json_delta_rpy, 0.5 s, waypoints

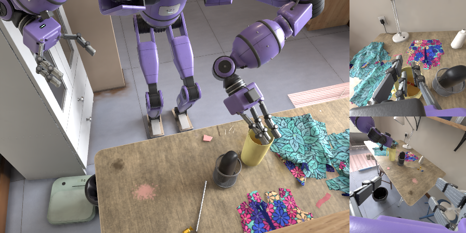R 472 -367 1072, 64 59 -49, 70 -71 4, 128. L 748 148 916, 82 34 -47, 38 -92 0, 19. Camera 1135 -241 1664, -57 14 -81, 24 97 0

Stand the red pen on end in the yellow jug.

{"right": {"position": {"x": 0.0, "y": 0.1, "z": 0.0}}, "left": {"position": {"x": -35.7, "y": -14.4, "z": 70.2}, "rotation": {"roll": -0.1, "pitch": -0.1, "yaw": -0.1}, "grip": 0.46}}
